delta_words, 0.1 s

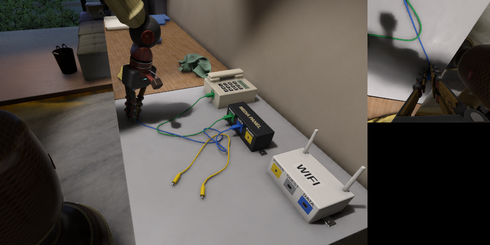R -167 432 581, -24 97 0, -65 -16 -74, 11. Camera 1175, 1 63 78, 100 -1 0

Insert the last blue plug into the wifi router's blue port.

R right 4 up 29 near 4 tipnear 4 cw 4 tipright 2 close 5
